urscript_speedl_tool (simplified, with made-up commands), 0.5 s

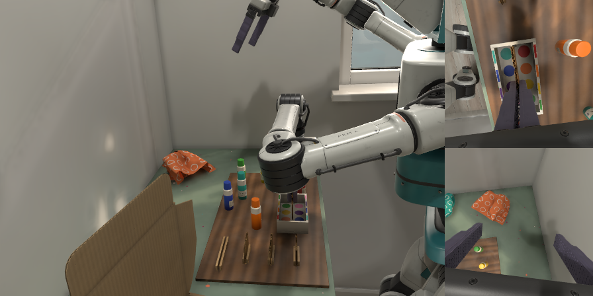R 62 190 1372, -45 87 22, 44 0 90, 128. L 153 553 984, 1 100 0, -99 1 16, 3. Base. Camera 631, -3 37 93, 100 7 0

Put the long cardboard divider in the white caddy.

right: speedl(in_tool([0.000, 0.000, 0.000, 0.00, 0.00, 0.00]), a=5)
right: rq_move(0)
left: speedl(in_tool([0.000, 0.000, 0.018, 0.00, 0.00, 0.00]), a=5)
left: rq_move(255)
set_base([0.000, 0.000, 0.000])
